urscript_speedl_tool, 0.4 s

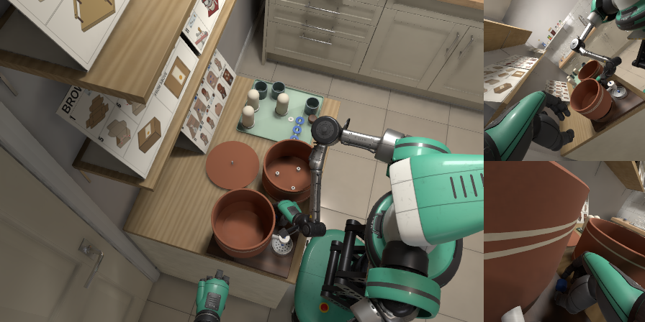R 118 1519 500, -37 93 3, -31 -15 94, 15, tips 15 25 124, 15 68 126, 6 44 74, -10 40 66, -22 39 60. L -69 1168 180, -10 95 29, -25 26 -93, 24, tips 15 -27 124, 24 -66 126, 7 -66 125, -10 -41 66, -22 -39 60. Base. Camera 1556, 0 90 43, 100 0 0

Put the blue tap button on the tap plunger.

speedl(in_tool([0.000, 0.000, 0.000, 0.00, 0.00, 0.00]), a=5) # right
rq_move(239) # right
set_thumb([0.000, 0.016, 0.001]) # right
set_index([0.002, -0.020, 0.001]) # right
set_middle([0.000, 0.000, 0.000]) # right
set_ring([0.000, 0.000, 0.000]) # right
set_little([0.000, 0.000, 0.000]) # right
speedl(in_tool([0.000, 0.000, 0.000, 0.00, 0.00, 0.00]), a=5) # left
rq_move(190) # left
set_thumb([0.000, 0.000, 0.000]) # left
set_index([0.000, 0.000, 0.000]) # left
set_middle([0.000, 0.000, 0.000]) # left
set_ring([0.000, 0.000, 0.000]) # left
set_little([0.000, 0.000, 0.000]) # left
set_base([0.000, 0.000, 0.000])
